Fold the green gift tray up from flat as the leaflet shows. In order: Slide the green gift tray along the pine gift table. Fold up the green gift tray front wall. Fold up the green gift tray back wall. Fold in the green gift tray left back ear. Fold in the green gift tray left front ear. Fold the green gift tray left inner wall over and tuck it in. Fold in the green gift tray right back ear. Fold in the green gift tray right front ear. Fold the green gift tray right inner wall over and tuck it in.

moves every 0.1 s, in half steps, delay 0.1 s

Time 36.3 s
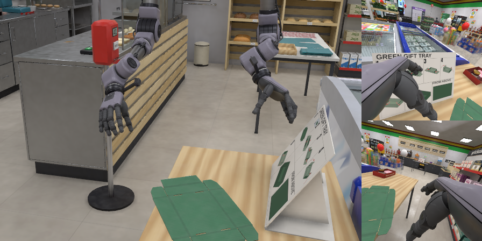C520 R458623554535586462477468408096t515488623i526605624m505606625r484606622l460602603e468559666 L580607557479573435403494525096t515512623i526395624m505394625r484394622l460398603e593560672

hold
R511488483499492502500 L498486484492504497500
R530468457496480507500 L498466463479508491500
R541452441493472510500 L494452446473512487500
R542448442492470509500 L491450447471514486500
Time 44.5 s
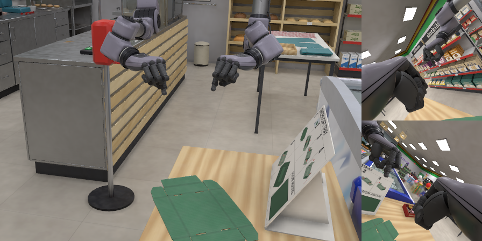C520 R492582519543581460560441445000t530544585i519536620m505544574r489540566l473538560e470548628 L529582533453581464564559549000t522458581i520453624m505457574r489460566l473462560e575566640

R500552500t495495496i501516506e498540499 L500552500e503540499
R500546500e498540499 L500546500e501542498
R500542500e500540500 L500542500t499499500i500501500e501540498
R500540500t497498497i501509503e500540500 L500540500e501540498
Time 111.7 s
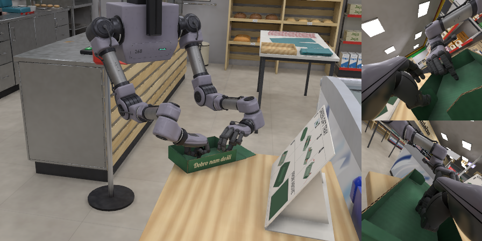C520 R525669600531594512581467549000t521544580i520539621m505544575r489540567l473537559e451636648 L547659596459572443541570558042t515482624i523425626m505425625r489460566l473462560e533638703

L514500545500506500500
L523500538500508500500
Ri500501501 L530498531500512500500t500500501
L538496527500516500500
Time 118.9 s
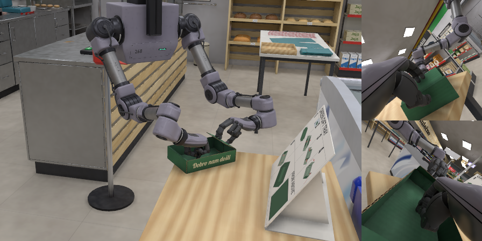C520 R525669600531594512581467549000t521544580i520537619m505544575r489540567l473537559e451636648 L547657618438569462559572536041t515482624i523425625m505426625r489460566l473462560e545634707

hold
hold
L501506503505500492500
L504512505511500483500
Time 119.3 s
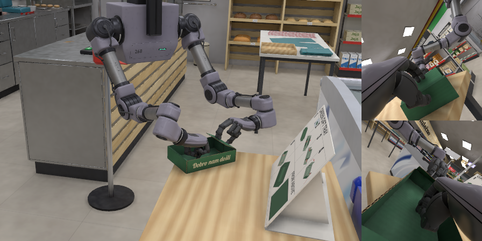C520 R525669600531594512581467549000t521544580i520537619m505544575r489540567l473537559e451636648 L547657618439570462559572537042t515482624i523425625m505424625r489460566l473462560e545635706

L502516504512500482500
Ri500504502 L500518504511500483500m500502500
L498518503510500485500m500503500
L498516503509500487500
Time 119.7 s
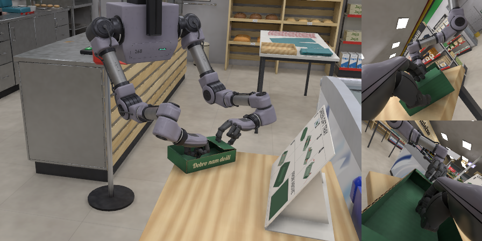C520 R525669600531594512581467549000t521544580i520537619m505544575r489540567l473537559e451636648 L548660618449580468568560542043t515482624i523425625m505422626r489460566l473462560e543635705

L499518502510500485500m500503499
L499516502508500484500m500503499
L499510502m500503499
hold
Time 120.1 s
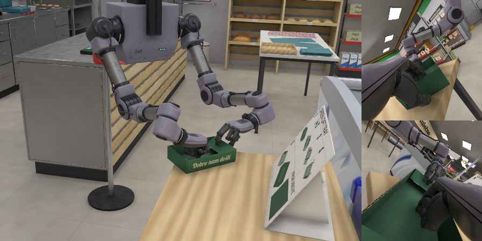C520 R525669600531594512581467549000t521544580i520537619m505544575r489540567l473537559e451636648 L548664619457586473573551545042t515482624i523424625m505425625r489460566l473462560e540636704

hold
Ri500503502 Li500501500
L496502502503500499500t500499500i500501500m500501500
L484502495506500494500t500495500i500499500m500500501
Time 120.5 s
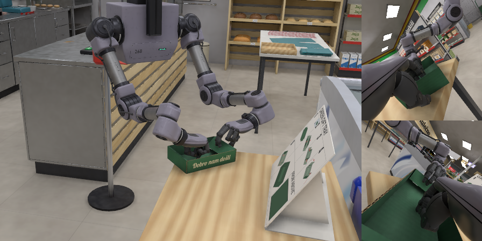C520 R525669600531594512581467549000t521544580i520537619m505544575r489540567l473537559e451636648 L548664619457586473574550545042t515482624i523424625m505425625r489460566l473462560e540636704

L475500487509500487500i500499500m500499500
L477502488508500484500t500496500i500499500
L487504494510500485500t500496500
L493508500510500485500t500493499i500504500m500504500l500500499
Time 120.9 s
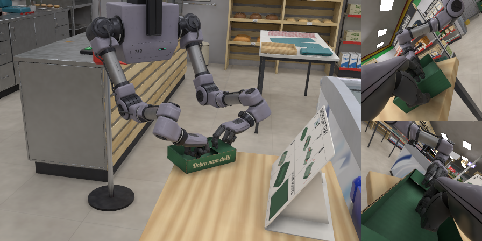C520 R525669600531594512581467549000t521544580i520537619m505544575r489540567l473537559e451636648 L545664616466591478578540548039t515478624i523423625m505424625r489460566l473462560e534636699

Ri500504502 L496508500510500485500r500500499l500500498
Ri500505503 L496508502510500485500i500504500m500504500r500500498
L498508503508500488500t501495499
L501508503505500492500t501495499i500503499m500503499l500500499
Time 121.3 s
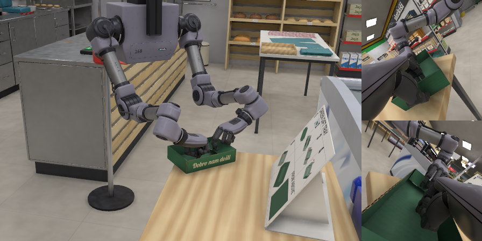C520 R525669600531594512581467549000t521544580i520537619m505544575r489540567l473537559e451636648 L545665617476596485581528551032t515474624i523427625m505427625r489460564l473462558e530635696

Ri500505503 L502506504503500495500t501494499m500504499r500500499
Ri500506503 L501504506t500494499i500503499
Ri500505502 L503502507t500494499i500503500m500504499r500499499l500499499
L506502506t501493499i500504500m500504499r500499499
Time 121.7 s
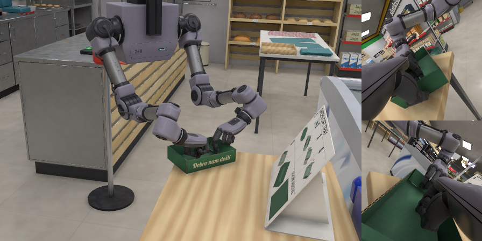C520 R524669600531594512581467549000t521544580i520537620m505544575r489540567l473537559e451636648 L546666617479597487582524552027t515471623i523429624m505429625r489460563l473462557e529635696

Ri501507503 L506500506t501493499i500505500m500506499r500500499l500500499
L506498506t501492498i500506499m500507499r500500499l500500499
L504498505t501492498i500506499m500507499r500500499
L504496505t501491497i500506498m500507498
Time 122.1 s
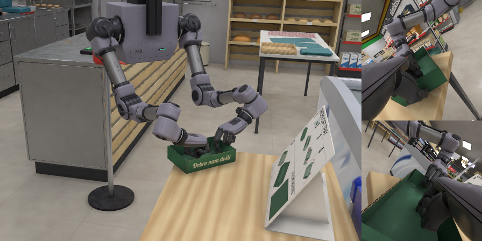C520 R524669600531594512581467549000t521544580i520538620m505544575r489540567l473537559e451636648 L547666618479597487582525552017t516465623i522434624m505434624r489459562l473462556e530635697

Ri500505503 L504494505t501490497i500506499m500506498r500500499l500500499
Lt501490497i500506499m500507498
L502500504t501489497i500506499m500507498
L502500504t501488496i500507498m500508497r500500499
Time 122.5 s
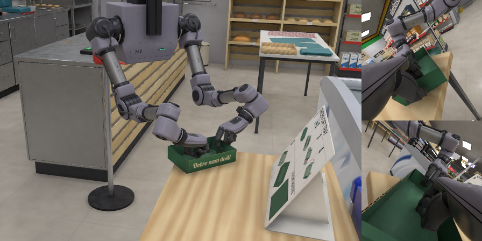C520 R524669600531594512581467549000t521544580i520539620m505544575r489540567l473537559e451636648 L548665618479597487582525551012t516463622i522436624m505436624r489459561l473462555e531635697

Lt501486496i499509498m500510497
Lt501486495m500511496l500500499
Lt501484494i499510497m500511496r500499499
Lt502482493i499511496m500512495l500499499
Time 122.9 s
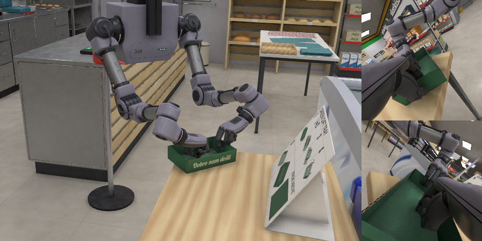C520 R524669600531594512581467549000t521544580i520539620m505544575r489540567l473537559e451636648 L548665618479597487582525551010t515462623i522437625m505437625r488458559l473461554e531635697

L499500502t502481492
L499498502t502480492i499512497m500513495
L499496502t502479491i499512496m500513494r500500499
L500496500t502477490i499513496m500514494l500500499
L502494501t503475489i499513495
Lt503474488i499514495m500515493
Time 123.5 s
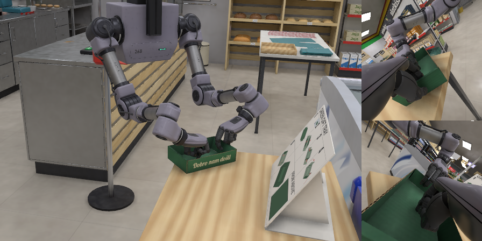C520 R525669600531594512581467549000t521544580i520538620m505544575r489540567l473537559e451636648 L548665618479597487582524552009t515462623i522438625m505438625r488458558l472461553e531635697

L502496504
L504498505t504472487i499515495m500516493r500500499
Lt504471486
Ri500505502 Lt504471485i499514494m500515492
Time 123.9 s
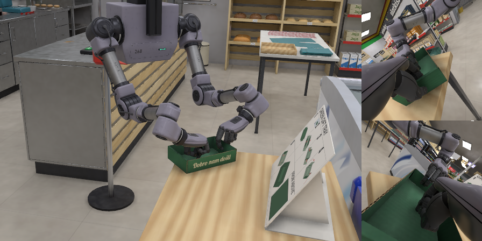C520 R524669600531594512581467549000t521544580i520538620m505544575r489540567l473537559e451636648 L548665619479597487582524552002t515459623i521442624m505442624r488458558l472461553e531635697

Lt504471485i499513495m500514493r500499499l500499499
hold
Lt505469483i499515494m500515492
L500498500t505468482i499516493m500517491
L500500500501500498500t503481492i499509497m500510496
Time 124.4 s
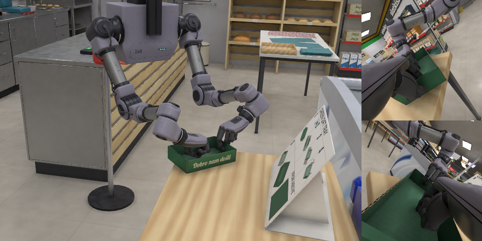C520 R525669600531594512581467549000t521544580i520539620m505544575r489540567l473537559e451636648 L548665619479597487582524552001t514458623i521443624m505442624r488457557l472460552e531635697

Ri500504502 L500506500t500498500i500501500m500501500
L499510502503500495500t500501500i500499500m500499500
Ri500503502 L499512502505500492500
L499514502507500490500t500501499i500499499m500500499
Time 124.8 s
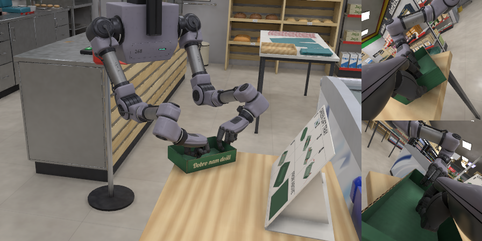C520 R525669600531594512581467549000t521544580i520538619m505544575r489540567l473537559e451636648 L549666619482598488583521552004t515460623i522441625m505441625r488457557l472460552e530635696

Ri500503502 L498516503508500488500m500499500
Ri500502501 L498516503509500487500i500499500m500499500
L498518503510500488500
L497520505511500490500
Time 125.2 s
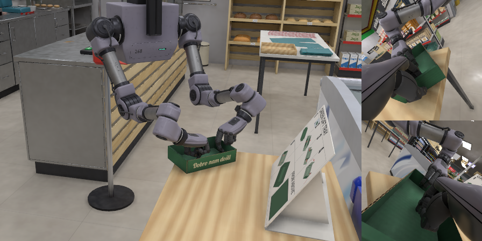C520 R525669600531594512581467549000t521544580i520538620m505544575r489540567l473537559e451636648 L549667618491599492584512552006t515461622i522440624m505440625r488457555l472460552e526634693

Li500501500r500500502
Li500502500m500501500
Li500502500m500502500r500501503
Li500502500r500501503
R495500504i500502501 L497514505505500503500t500506502i500497501m500501501r501503511l501503508
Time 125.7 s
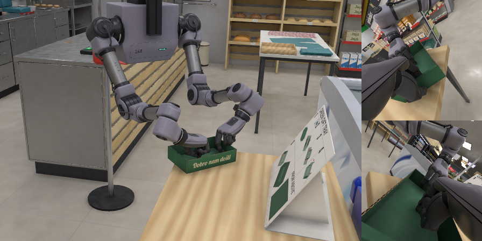C520 R525669600531594512581467549000t521544580i520538620m505544575r489540567l473537559e451636648 L549667618495600494585508552005t515461622i522441625m505440625r488457555l472460552e525634692

R495472504 L494508501503500507500t501502501i500499500m500501500
R492438502501500498500i500501501 L499504494t501492498i500504499m500505498r500501506l500501504
R483416496503502495500i500505503 L513506484502500504500t502482494i499510497m500509496r500499500l500499498
R469416492507504493500i501507504 L522506476t502482493i499509497m500509496r500500497
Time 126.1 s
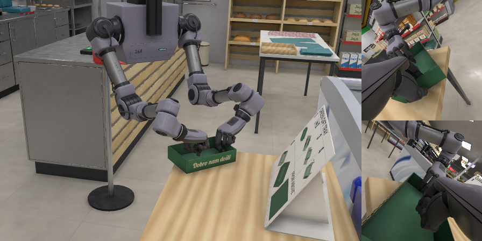C520 R523660601531594513581466549000t521544580i520540621m505544575r489540567l473537559e451636648 L549667617492599494585510552003t515461623i521442624m505442625r489460563l473462558e527632691

R456418491512508489500 L528506475t502483493i499509497m500509496r500499497l500500498
R444426490514512485500 L528506475r500499497l500500498
R432432487514518483500 L528506475r500499497l500500498
R424440484512522482500 L522504481l500500498
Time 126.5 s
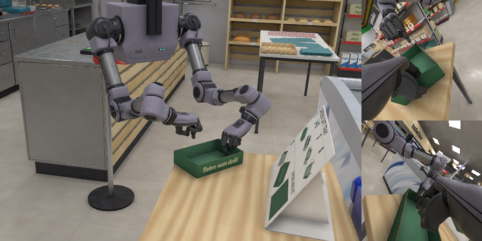C520 R514643598541590517581456540000t521544580i520547625m505544575r489540567l473537559e436639643 L555667611491599494585510552001t516459622i521443624m505444624r488459558l473462555e534627686

R418446483510524480500 L513504491
R414454482510526480500 Lr500499499l500499498
R413462484509526479500
R414468482506528480500
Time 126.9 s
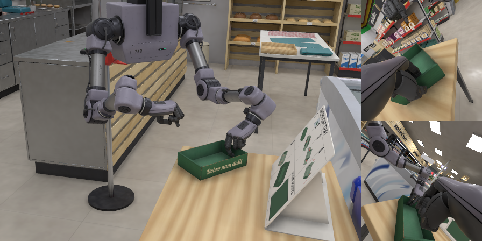C520 R497631594555582513580443521000t521544580i520547625m505544575r489540567l473537559e403639639 L557667609491599494585510552001t516459623i521443625m505444624r488458557l473461553e535625685

R415476484506530480500 Lr500499499l500499499
R432484487505524484500
R467494493503512492500
hold
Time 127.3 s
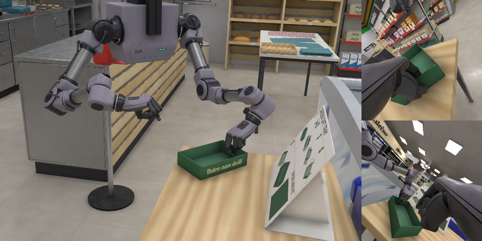C520 R481626591566575505575434505000t521544580i520547625m505544575r489540567l473537559e374627638 L557667609491599494585510552001t515459623i521443624m505444624r488457556l472460552e535625685

hold
hold
hold
hold
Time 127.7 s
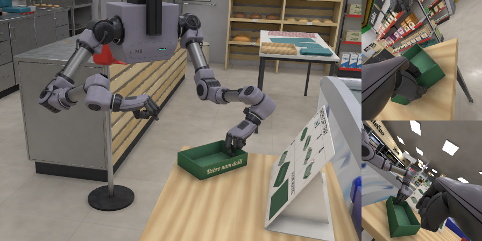C520 R482626591567574504574433504000t521544580i520547625m505544575r489540567l473537559e374627638 L557667609492599494585510552001t515459623i521443625m505444624r488457556l472460551e535625685

R496500500
hold
hold
hold
